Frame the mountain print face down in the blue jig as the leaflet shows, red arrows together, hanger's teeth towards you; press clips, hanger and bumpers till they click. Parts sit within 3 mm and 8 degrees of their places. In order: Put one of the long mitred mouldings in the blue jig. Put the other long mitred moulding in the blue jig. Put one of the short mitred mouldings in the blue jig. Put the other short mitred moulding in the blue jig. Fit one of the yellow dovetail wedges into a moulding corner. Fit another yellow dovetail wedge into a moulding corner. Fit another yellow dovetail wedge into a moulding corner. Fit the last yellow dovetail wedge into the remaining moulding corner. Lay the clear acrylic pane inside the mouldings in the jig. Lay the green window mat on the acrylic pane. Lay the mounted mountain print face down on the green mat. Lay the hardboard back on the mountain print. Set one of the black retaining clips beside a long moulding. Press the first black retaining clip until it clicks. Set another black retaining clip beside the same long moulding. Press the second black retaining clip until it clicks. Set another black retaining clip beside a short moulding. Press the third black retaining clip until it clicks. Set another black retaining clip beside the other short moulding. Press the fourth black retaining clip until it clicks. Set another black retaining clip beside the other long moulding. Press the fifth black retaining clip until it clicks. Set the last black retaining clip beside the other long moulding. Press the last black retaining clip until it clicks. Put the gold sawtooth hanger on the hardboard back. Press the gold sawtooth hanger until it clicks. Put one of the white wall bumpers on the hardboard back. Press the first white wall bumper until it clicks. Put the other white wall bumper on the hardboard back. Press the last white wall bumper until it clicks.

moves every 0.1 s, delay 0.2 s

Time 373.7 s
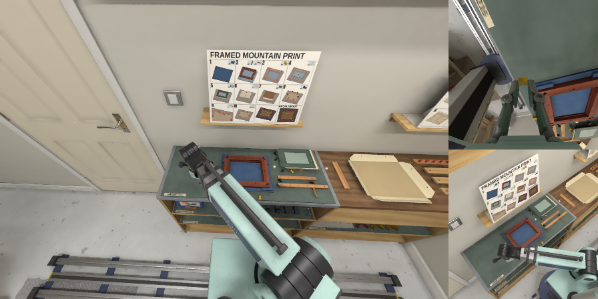C550 R474682349517598495531500595017e476625333 E502550

B501572500
B501573500
B500573500
B500572500
B500570500
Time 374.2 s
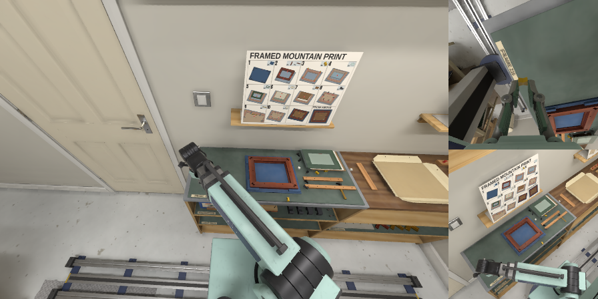C550 R474682349517598495531500595017e476625333 E502550

B500568499
B500565499
B500561500
B500556500
B500550500
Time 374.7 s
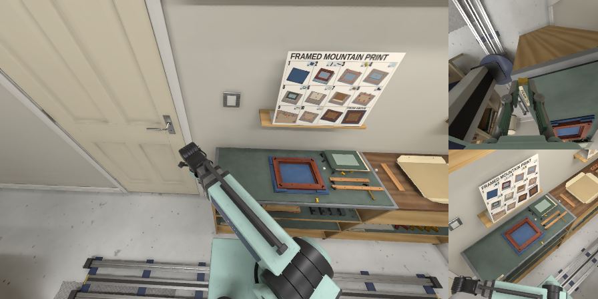C550 R474682349517598495531500595017e477625333 E502550

B500545500
B500539500
B500533500
B500525500
B500518500
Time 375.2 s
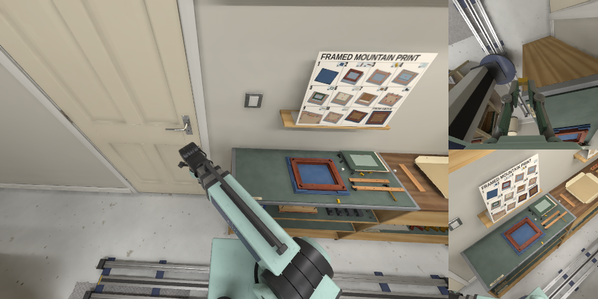C550 R474682349517598495531500595017e479625333 E502550

B500511500
hold
hold
hold
hold
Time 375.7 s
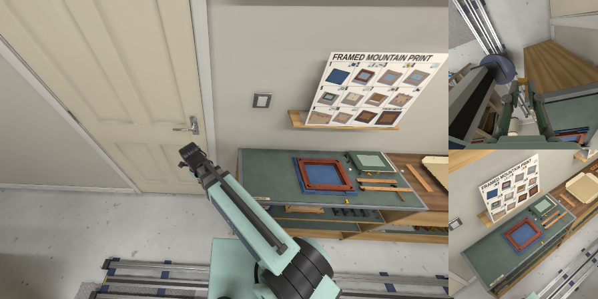C550 R474682349517598495531500595017e480625333 E502550

hold
hold
E496500
E479497
E450493
E416488
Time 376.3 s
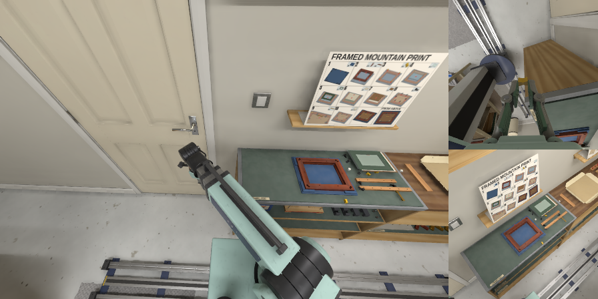C550 R471682349517598495529500596017e478625332 E501550

E386485
E366482
E359481
E366482
E387485
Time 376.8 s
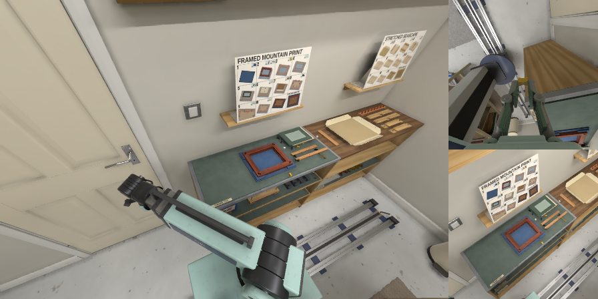C545 R413683313517598505472500596017e427627303 E468545

E419489
hold
hold
hold
hold
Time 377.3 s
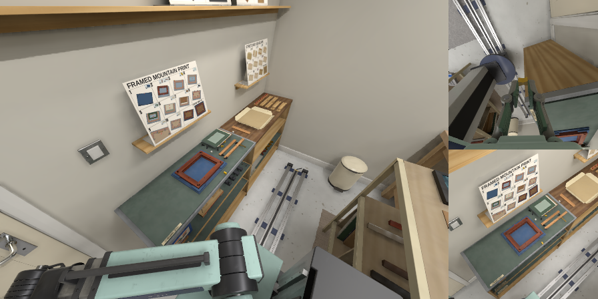C542 R387684270513598512435500576017e404628266 E444542

hold
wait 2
R502498510498503496500
R504497522495508493500
R508495540492514488500
R513495554492520486500
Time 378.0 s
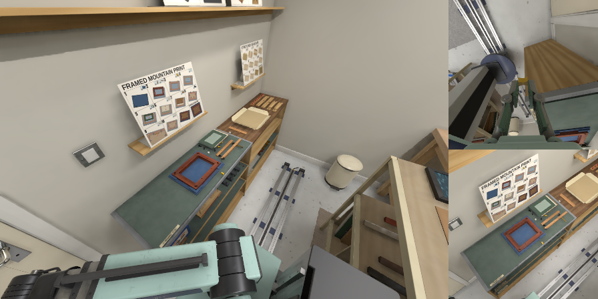C542 R387684272517598509437504578017e402627269 E444542

R521496563494526488500
R528499568498529491500
R535501569502531495500
R538503569505532496500
R539504568507534497500
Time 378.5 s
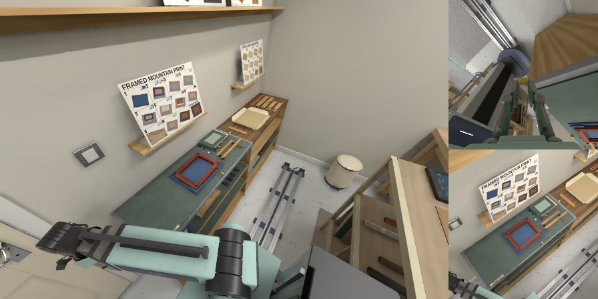C542 R396683297531595492471518594017e403628297 E444542

R539504568507534497500
R539504568508535497500
R539504568508535496500
R539505568508535495500
R539505568507535495500
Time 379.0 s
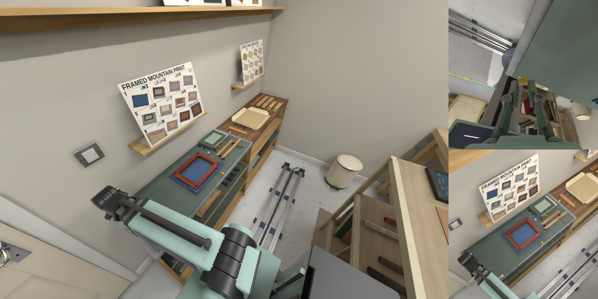C542 R412684326529594485521509597017e417629324 E444542

R539505569507534494500
R539504569506534494500
R538504569506533493500
R538504569506533493500
R539504568506532494500
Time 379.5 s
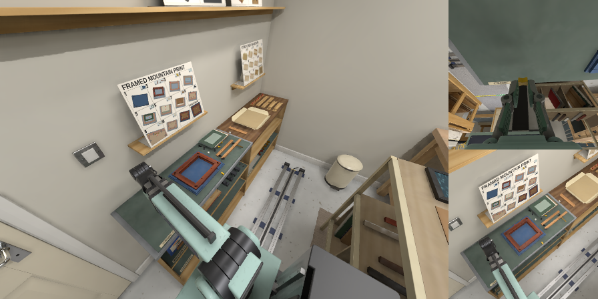C542 R428686355527594478566499575017e431631351 E444542

R540505567506531495500
R541507563507529499500
R542509558508527503500
R539510547509522508500
R535510536510517510500
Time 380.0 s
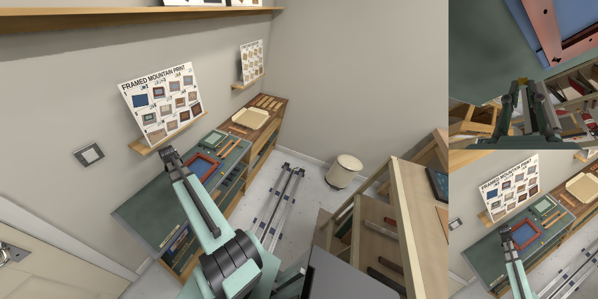C542 R445688383519595474592492539017e447633376 E444542

R526508523509512509500
R517505515507508507500
R509503508
hold
hold
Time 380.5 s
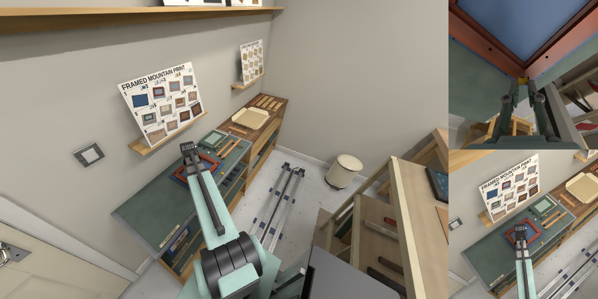C542 R455691393504598482598500521017e463634380 E444542

hold
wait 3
R501501499494500502500
R501502498488500503500
R502504497482500505500
R502504496480500506500
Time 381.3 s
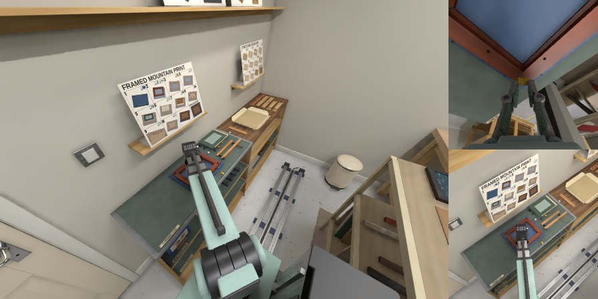C542 R456692393502597477598503520017e464634383 E444542

R502503496482500505500
R502502497486500504500
R501502498491500502500
R501503499
R500503500
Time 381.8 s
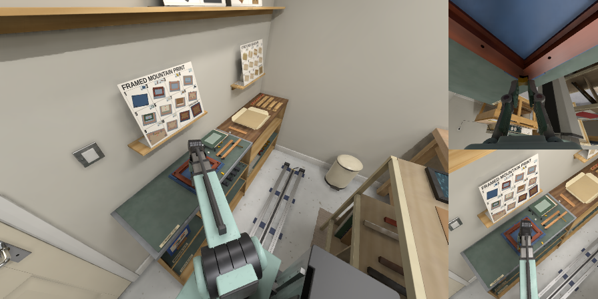C542 R457693392496589455597513519017e467639394 E444542

R500503500
R500502501500500499500
R501501501501500497500
R500501500502499492500
R498501499503498487500
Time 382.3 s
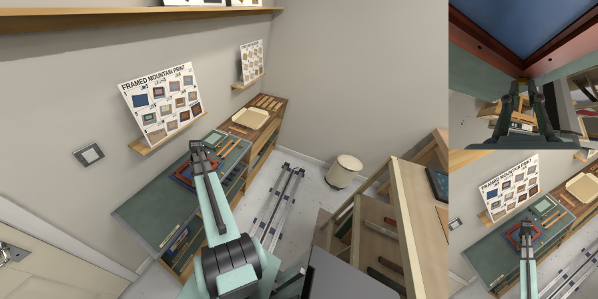C542 R457694392497589454597513518017e466641395 E444542

R497501500504498489500
R497501501504499493500
R499501500509500499500
R500501497515500503500
R501501496520500504500
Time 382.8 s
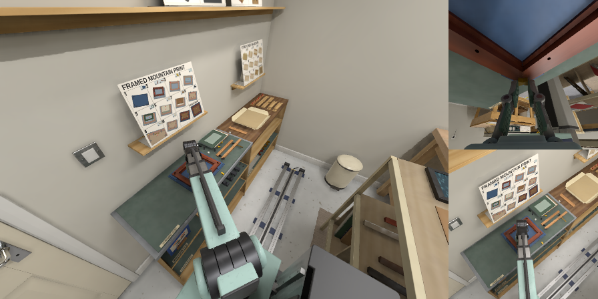C542 R456695392509591460598500520017e460640392 E444542

R501502495521500505500
R501503496515500503500
R500504497
R500504499
R500504500
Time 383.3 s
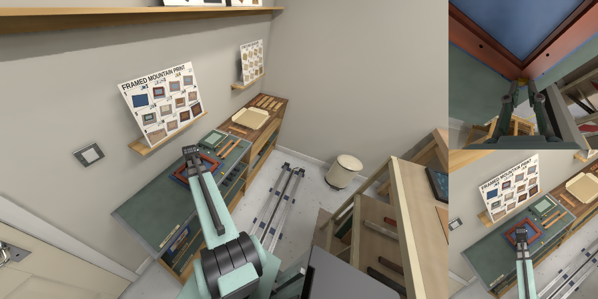C542 R456695390504598483598500520017e464637377 E444542

R500503500
hold
hold
R500501500500500500513
hold
hold
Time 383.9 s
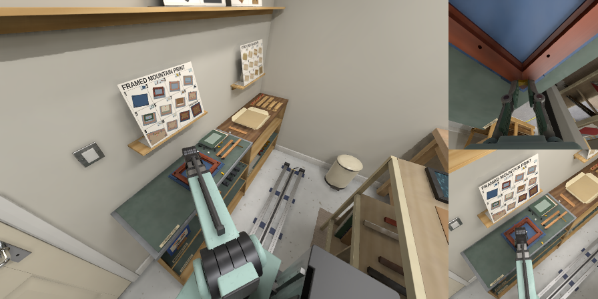C542 R456697390504598483598500520017e464638377 E444542

hold
R500499500
R501494500
R504487502499503500500
R515481511497511502500
R528479521495520503500
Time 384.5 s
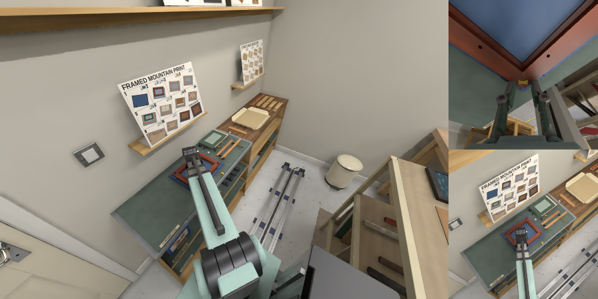C542 R457696390504598483598500520031e464636377 E444542

R542483532493529504500
R551489537491534504500
R555497540489536504500
R557502541487536504500
R553510539487533503500
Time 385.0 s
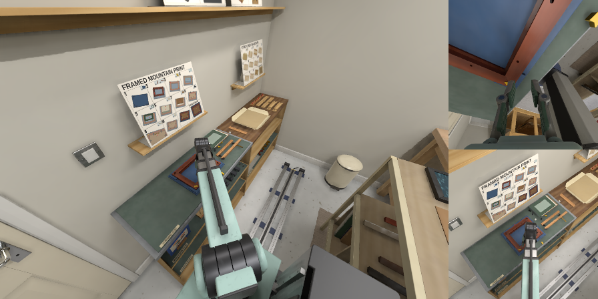C542 R471689401491596475599505485030e484632393 E444542

R548515535487528502500
R539518529489522502500
R532517523491517501500
R522514516494512501500
R514509510496508500500
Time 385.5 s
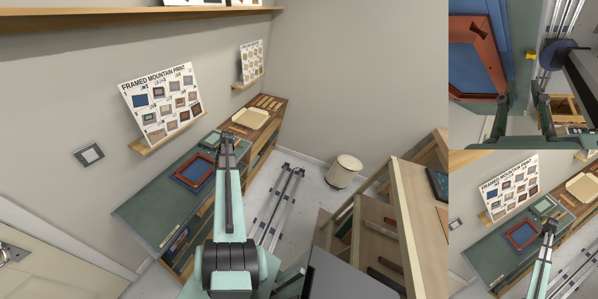C542 R491693416474590465583503444030e507640412 E444542

R507505505
hold
R501501501
hold
hold
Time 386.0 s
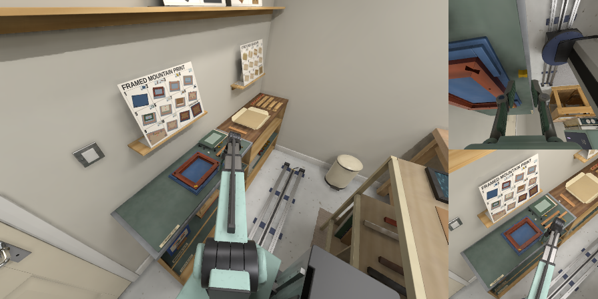C542 R496697420470588464577500437030e512643416 E444542

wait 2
R500505500500501500500
R500510501
R500512501
R500510501
hold
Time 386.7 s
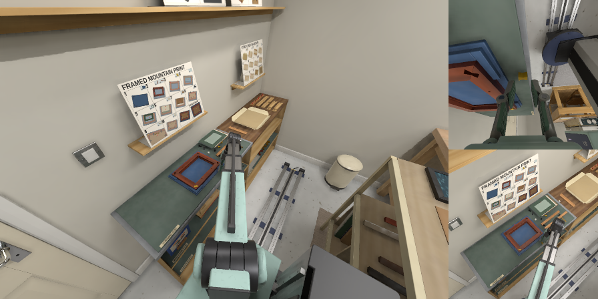C542 R496699420470588464577500436030e512645416 E444542

hold
R500501500
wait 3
R500500500500500500470
hold
hold
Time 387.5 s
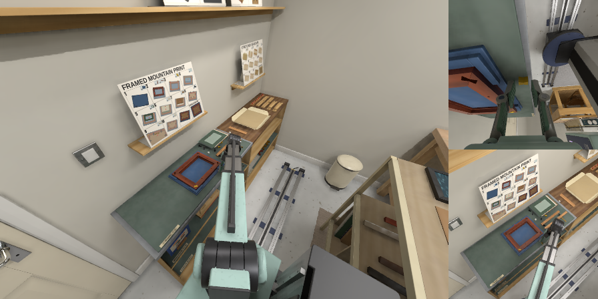C542 R496701420470588464577500436031e512647416 E444542

hold
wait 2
R500496500
R498488500500501500500
R488477499500503500500
R472466499501507500500
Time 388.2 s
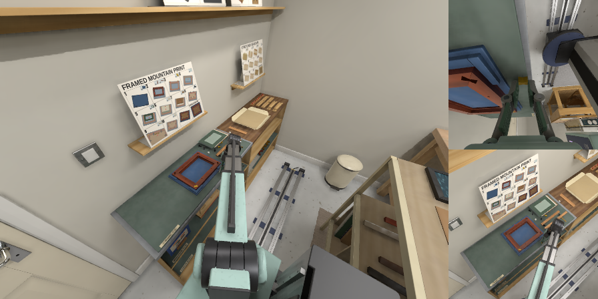C542 R496700420470588464577500436017e512645416 E444542

R453463498501512499500
R436466497501516499500
R426475496501519499500
R420484496501521500500
R417490496501522501500
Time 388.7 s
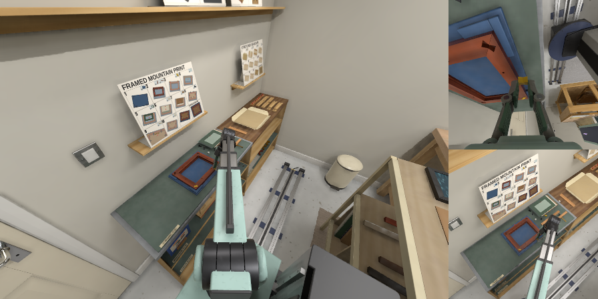C542 R480687420467589470567499425017e497633411 E444542

R416493496500522502500
R417498497500522502500
R421506497500522502500
R429514497500519502500
R441519498500516502500
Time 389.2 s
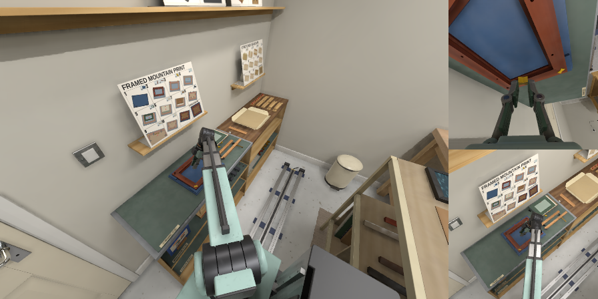C542 R445683418459589482540500409017e472632403 E444542

R456519498500512502500
R471517499500509502500
R483511499500505501500
R492506500
hold
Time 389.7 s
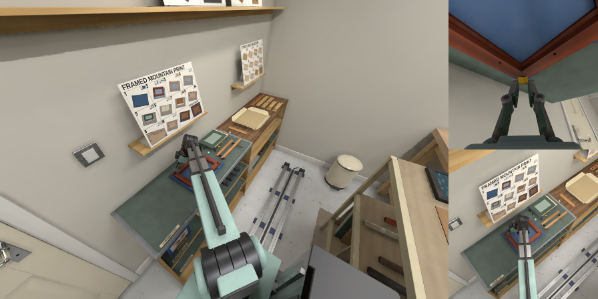C542 R424690417454588490521500402017e458638399 E444542

hold
hold
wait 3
R499501500501500506500
R497503499503500512500
R496505497505500518500
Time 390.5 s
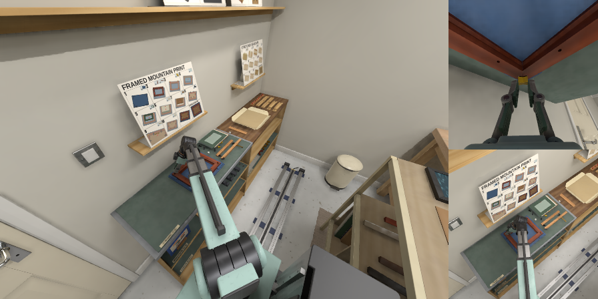C542 R423691417454588491520500402017e458639399 E444542

R495505497506500521500
R496504498505500518500
R497503499504500514500
R499503499502500508500
R500503499
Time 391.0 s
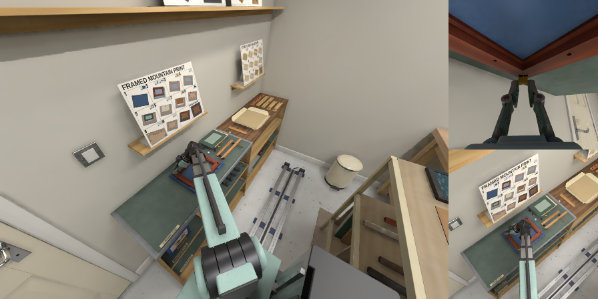C542 R421693416434575496519511403017e467647394 E444542

R500503500
R500503500
R500502500499500500500
R500501499497500499500
R500501500492499498500
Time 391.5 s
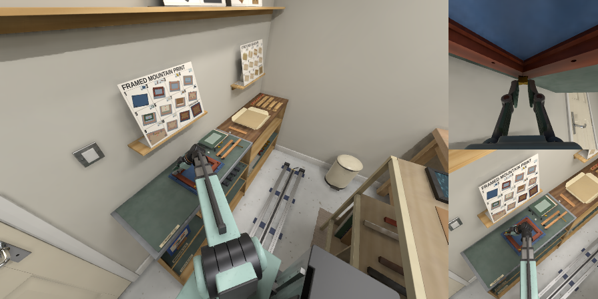C542 R421694416430571496519513403017e468649394 E444542

R500501502487498497500
R500501503489498497500
R501501502494499496500
R500501501499500491500
R498500500502500485500
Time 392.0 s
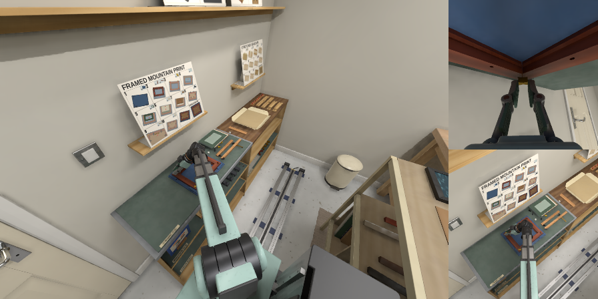C542 R421695416432572487520501402017e466649400 E444542

R496501500504500480500
R495501499505500480500
R496502500503500486500
R498502500502500493500
R499503500
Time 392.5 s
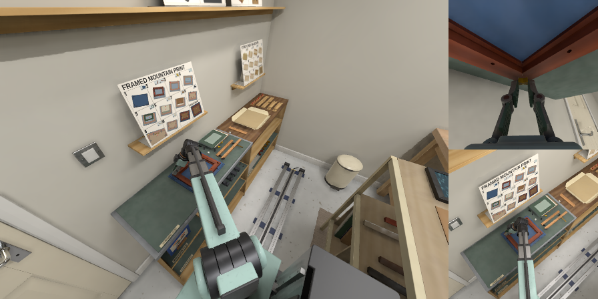C542 R419695416451586490521500402017e456642399 E444542

R500504500
hold
R500502500
hold
hold
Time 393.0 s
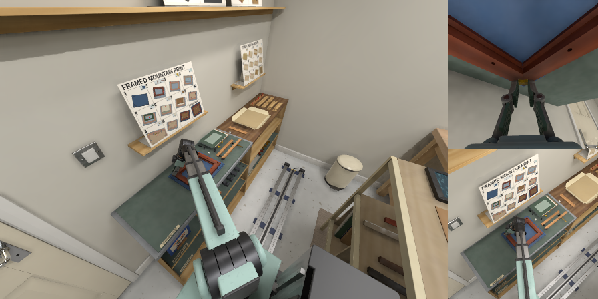C542 R419696416454588490521500402017e455643399 E444542

R500501500500500500510
R500501500500500500509
hold
hold
R500497500
R501490500501500499500
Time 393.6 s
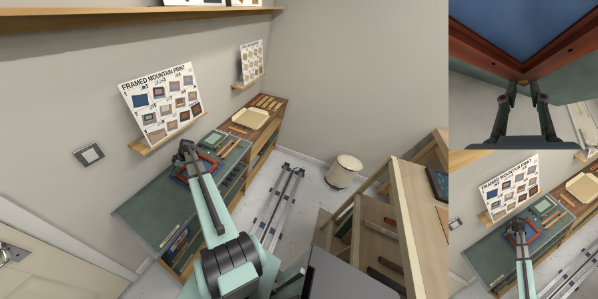C542 R419696416454588490521500402026e455643399 E444542

R510484504506495497500
R526481512515488493500
R537483523524481489500
R540490532530476484500
R536495536531472479500
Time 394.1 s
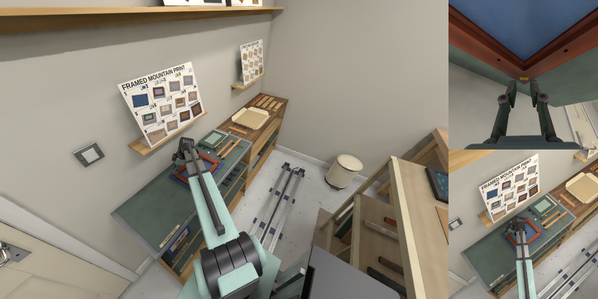C542 R424691418459591496529509405026e457636397 E444542

R531498538531471475500
R528499537529470473500
R526499536528470470500
R525499534525470468500
R524499532523471466500
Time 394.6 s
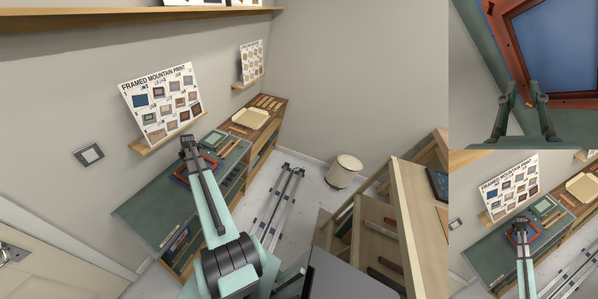C542 R438689433484595526569529434026e456634395 E444542

R523499531520471464500
R522499530517472462500
R521498529514473460500
R520498528512474459500
R521498528509475458500
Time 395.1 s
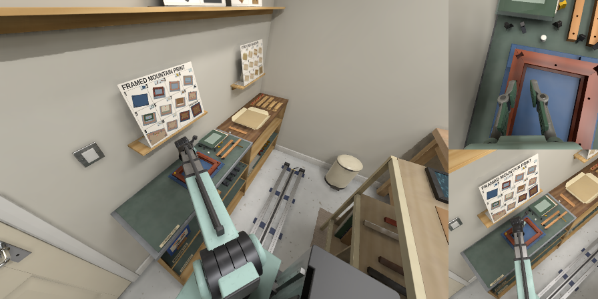C542 R449689447513584553597500477026e451639394 E444542

R521498529507476457500
R522498529504477455500
R522498530502479454500
R521499531500482454500
R518501533498484455500
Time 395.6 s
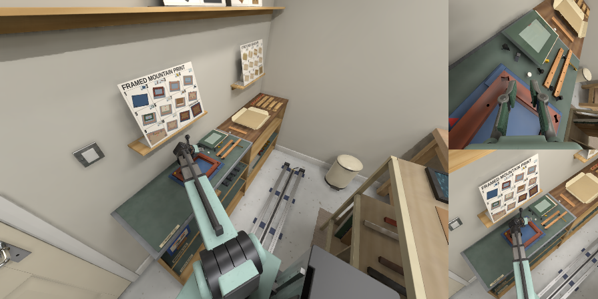C542 R458688459536561571581442508026e448650397 E444542

R514503533497487459500
R510505531496490464500
R506506526497493472500
R502505519498496481500
R500504512498497489500
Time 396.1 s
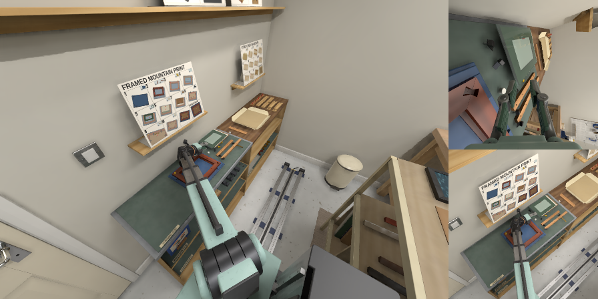C542 R464689472550537579531408523026e446662407 E444542

R500501506499499495500
hold
R500500500
hold
hold
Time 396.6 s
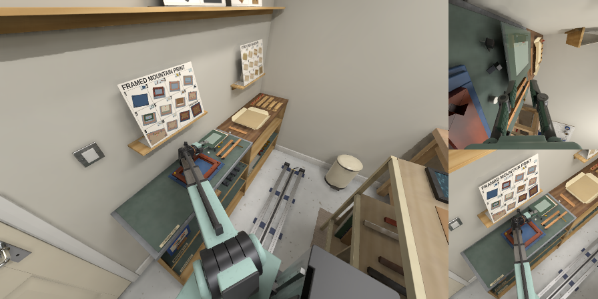C542 R465690477552531579517405526026e445665409 E444542

R500500500
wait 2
R498512503500500500497
R496522507
R499524512
R504518516500499500500
R510511518
R511508518
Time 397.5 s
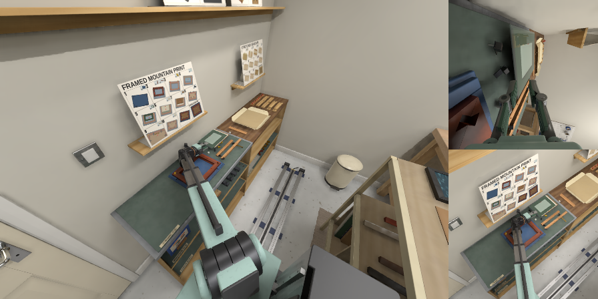C542 R464696479552531579517405526023e444671413 E444542

R511506516
R509505514
R508504513
R508504512
R508504511
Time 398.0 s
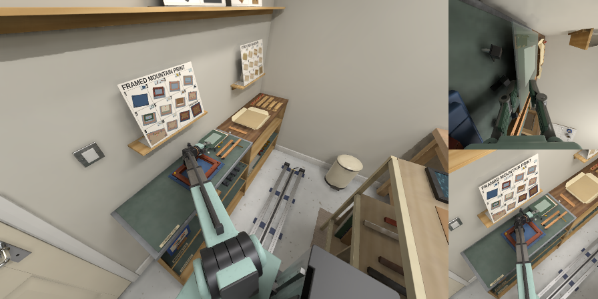C542 R468699486551531580517405526023e448674419 E444542

R507503509
R504502506
hold
hold
hold
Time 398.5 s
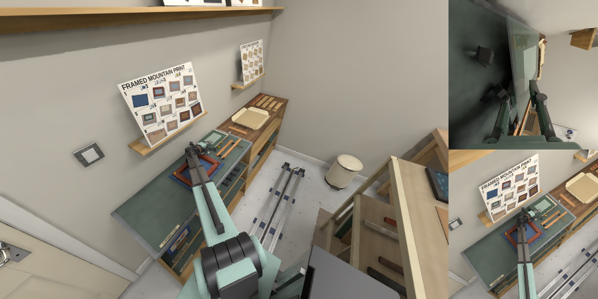C542 R471700490551531580517405526023e450675422 E444542

R500500500500500500477
hold
hold
hold
hold
hold
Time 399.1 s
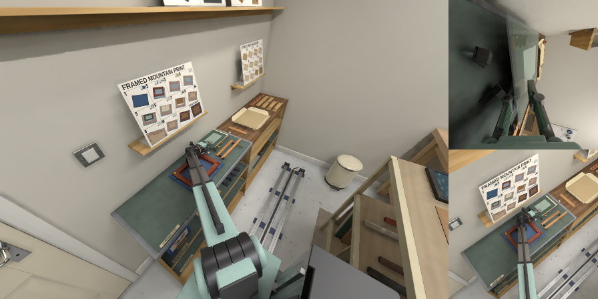C542 R471700490552530580517405525016e450675422 E444542

hold
hold
hold
hold
hold
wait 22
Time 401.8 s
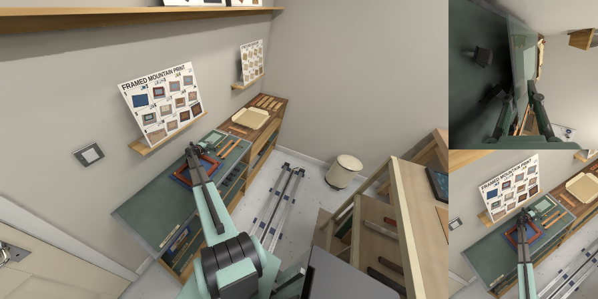C542 R471700490552530580516404525016e450675422 E444542

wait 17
R500501500499500500500
R500496500501500499500
R500491500504500497500
R500485501507500496500
R500482501508500495500
R500476499506500496500
